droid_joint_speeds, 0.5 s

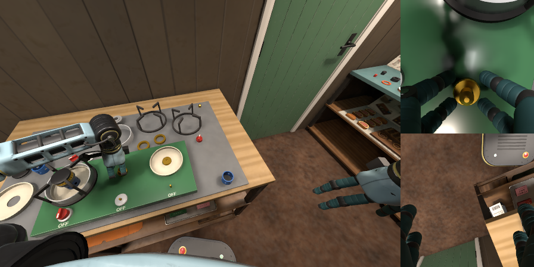R joints 94 107 -84 144 -83 97 127, 274 -348 219, -1 0 -100, 0 100 0, 112, tips 19 -66 131, 19 66 131, -19 66 131, -19 -66 131. L joints 51 77 -70 121 -110 92 76, 350 357 75, -12 21 -97, 85 53 1, 26, tips 19 21 131, 19 -21 131, -19 -21 131, -19 21 131. Torso joints 735. Base. Camera 128 9 611, 63 7 -77, 11 -99 0

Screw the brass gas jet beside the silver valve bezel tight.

[0.00, 0.00, 0.00, 0.00, 0.00, 0.00, 0.00, 0.00, 0.000, 0.000, 0.000, 0.000, 0.000, 0.000, 0.000, 0.000, 0.000, 0.000, 0.000, 0.000, -0.14, 0.16, 0.15, -0.08, 0.25, -0.39, 1.67, 0.77, 0.000, 0.000, 0.000, 0.000, 0.000, 0.000, 0.000, -0.003, -0.001, 0.000, 0.000, 0.000, 0.000, 0.000, 0.000, 0.000]
